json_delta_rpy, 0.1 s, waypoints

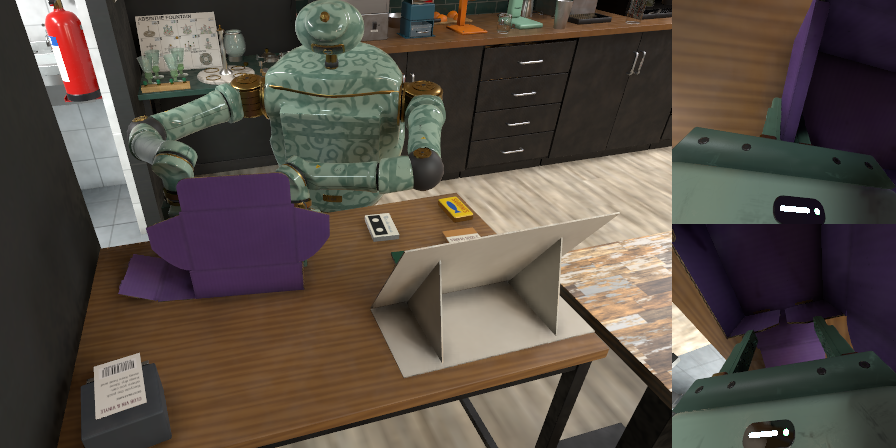R 577 -249 95, 1 0 -100, 96 29 1, 79. L 505 -18 20, 30 8 -95, 28 -96 1, 9. Base. Camera 1403 230 739, -82 -15 -55, -17 99 -1

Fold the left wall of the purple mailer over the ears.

{"right": {"position": {"x": -6.8, "y": 26.3, "z": 23.1}, "rotation": {"roll": 0.0, "pitch": 0.0, "yaw": 0.3}}, "left": {"position": {"x": -5.1, "y": 26.8, "z": -1.4}, "rotation": {"roll": 0.5, "pitch": -1.5, "yaw": 0.1}, "grip": 0.06}, "base": {"forward": -0.5, "left": -0.3, "turn_left": 0.0}}
